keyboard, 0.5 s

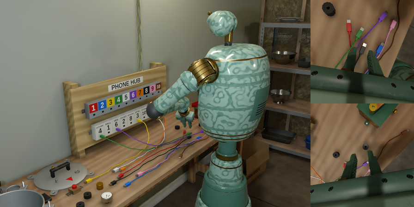R 311 577 1915, -5 97 25, 98 0 18, 26. L 196 724 1707, 22 88 42, 88 0 -47, 26. Base. Camera 818, -1 32 95, 100 2 0

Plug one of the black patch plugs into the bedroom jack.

L> d6 f25 w1 i1 e9
